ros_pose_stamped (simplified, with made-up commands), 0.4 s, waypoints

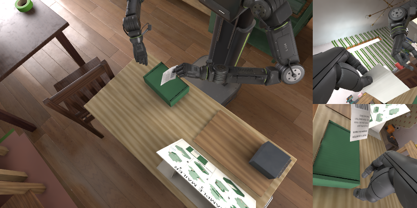R 478 -106 143, 0 0 -100, 46 89 0, 15, tips 13 20 105, 13 58 106, 6 37 62, -8 34 56, -18 33 50. L 439 79 202, 60 -60 -53, -36 39 -85, 0, tips 14 -36 103, 14 -44 105, 6 -38 53, -8 -36 47, -18 -35 43. Base. Camera 774 475 1071, -18 -35 -92, -75 65 -11
right_pose: {position: {x: 0.4785, y: -0.1060, z: 0.1430}, orientation: {x: -0.237, y: -0.971, z: -0.001, w: 0.001}}
right_gripper: {position: 0.0152}
right_thumb: {thumb_x: 0.0127, thumb_y: 0.0197, thumb_z: 0.1049}
right_index: {index_x: 0.0126, index_y: 0.0584, index_z: 0.1057}
right_middle: {middle_x: 0.0056, middle_y: 0.0366, middle_z: 0.0625}
right_ring: {ring_x: -0.0085, ring_y: 0.0341, ring_z: 0.0558}
right_little: {little_x: -0.0179, little_y: 0.0331, little_z: 0.0503}
left_pose: {position: {x: 0.4388, y: 0.0794, z: 0.2017}, orientation: {x: -0.326, y: 0.812, z: -0.444, w: 0.192}}
left_gripper: {position: 0.0000}
left_thumb: {thumb_x: 0.0140, thumb_y: -0.0359, thumb_z: 0.1032}
left_index: {index_x: 0.0144, index_y: -0.0443, index_z: 0.1046}
left_middle: {middle_x: 0.0056, middle_y: -0.0376, middle_z: 0.0531}
left_ring: {ring_x: -0.0082, ring_y: -0.0359, ring_z: 0.0472}
left_little: {little_x: -0.0182, little_y: -0.0348, little_z: 0.0429}
base: {forward: 0.0000, left: 0.0000, turn_left: 0.000}

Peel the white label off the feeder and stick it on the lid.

right_pose: {position: {x: 0.4873, y: -0.1008, z: 0.1414}, orientation: {x: -0.179, y: -0.984, z: 0.000, w: 0.002}}
right_gripper: {position: 0.0146}
right_thumb: {thumb_x: 0.0128, thumb_y: 0.0198, thumb_z: 0.1049}
right_index: {index_x: 0.0125, index_y: 0.0583, index_z: 0.1057}
right_middle: {middle_x: 0.0055, middle_y: 0.0366, middle_z: 0.0628}
right_ring: {ring_x: -0.0087, ring_y: 0.0338, ring_z: 0.0554}
right_little: {little_x: -0.0180, little_y: 0.0331, little_z: 0.0498}
left_pose: {position: {x: 0.4383, y: 0.0678, z: 0.1933}, orientation: {x: -0.472, y: 0.721, z: -0.421, w: 0.283}}
left_thumb: {thumb_x: 0.0164, thumb_y: -0.0440, thumb_z: 0.1001}
left_index: {index_x: 0.0157, index_y: -0.0347, index_z: 0.1003}
left_middle: {middle_x: 0.0056, middle_y: -0.0371, middle_z: 0.0533}
left_ring: {ring_x: -0.0082, ring_y: -0.0361, ring_z: 0.0472}
left_little: {little_x: -0.0177, little_y: -0.0340, little_z: 0.0435}
base: {forward: -0.0001, left: 0.0002, turn_left: 0.000}
